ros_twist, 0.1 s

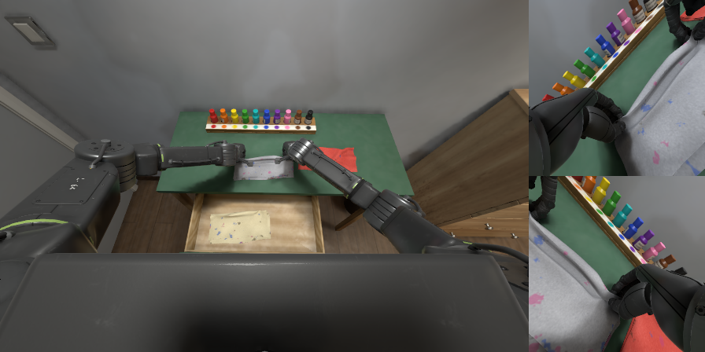R 566 -94 812, 0 0 -100, 99 15 0, 0, tips 14 37 102, 19 48 105, 5 47 104, -8 35 47, -18 35 43. L 555 98 812, 0 -1 -100, -99 14 0, 0, tips 15 -37 102, 20 -50 105, 5 -48 104, -8 -36 47, -18 -35 43. Base. Head 0 62. Camera 119 0 1493, 47 0 -88, 0 -100 0

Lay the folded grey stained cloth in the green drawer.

right_twist: {linear: {x: -0.021, y: 0.000, z: 0.054}, angular: {x: 0.00, y: 0.00, z: 0.00}}
right_gripper: {position: 0.000}
right_thumb: {thumb_x: 0.000, thumb_y: 0.000, thumb_z: 0.000}
right_index: {index_x: 0.000, index_y: 0.000, index_z: 0.000}
right_middle: {middle_x: 0.000, middle_y: 0.000, middle_z: 0.000}
right_ring: {ring_x: 0.000, ring_y: 0.000, ring_z: 0.000}
right_little: {little_x: 0.000, little_y: 0.000, little_z: 0.000}
left_twist: {linear: {x: -0.013, y: 0.000, z: 0.062}, angular: {x: 0.00, y: 0.00, z: 0.00}}
left_gripper: {position: 0.000}
left_thumb: {thumb_x: 0.000, thumb_y: 0.000, thumb_z: 0.000}
left_index: {index_x: 0.000, index_y: 0.000, index_z: 0.000}
left_middle: {middle_x: 0.000, middle_y: 0.000, middle_z: 0.000}
left_ring: {ring_x: 0.000, ring_y: 0.000, ring_z: 0.000}
left_little: {little_x: 0.000, little_y: 0.000, little_z: 0.000}
cmd_vel: {linear: {x: 0.000, y: 0.000}, angular: {z: 0.00}}
head: {pan: 0.00, tilt: 0.00}
